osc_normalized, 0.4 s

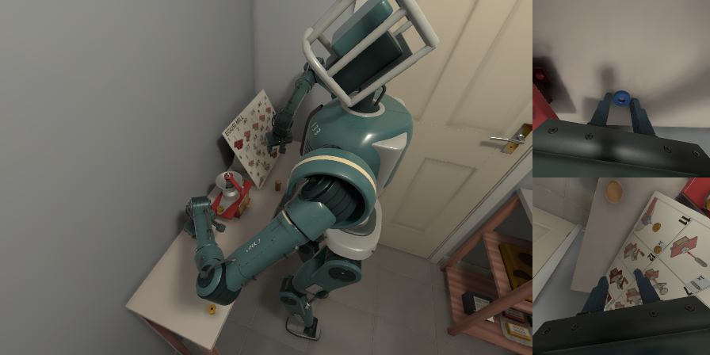R 334 -251 153, 24 -28 -93, 77 64 0, 46. L 483 183 14, 24 -6 -97, 26 97 0, 33. Base. Camera 44 593 839, 26 -67 -69, -93 -37 0

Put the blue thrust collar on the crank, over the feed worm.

[0.000, 0.000, 0.000, 0.000, 0.000, 0.000, 0.16, -0.005, -0.013, 0.049, 0.000, 0.000, 0.000, 0.61, 0.000, 0.000, 0.000]
